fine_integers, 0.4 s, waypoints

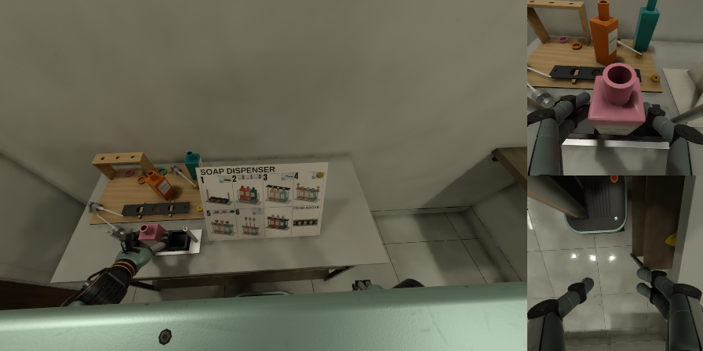R 128 -303 853, 0 0 -100, 100 0 0, 59, tips 0 -39 145, 12 38 146, -12 38 146. L 356 356 904, 78 1 -63, 0 -100 0, 69, tips 0 43 146, 12 -42 146, -12 -43 146. Base. Camera 121 -3 1581, 56 -3 -83, -5 -100 0
12787,-30295,85289,22182,22189,-1,5948,0,-3867,14539,1152,3792,14642,-1152,3792,14642,35567,35567,90417,-28306,-30,-13493,6877,0,4343,14564,1151,-4219,14645,-1152,-4268,14639,0,0,0

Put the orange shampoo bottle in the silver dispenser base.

12783,-30260,85306,22186,22194,-21,6013,0,-3898,14542,1152,3899,14660,-1152,3899,14660,34518,35565,95157,-28303,-24,-13493,6937,0,4395,14564,1151,-4308,14645,-1151,-4334,14637,5,-2,0
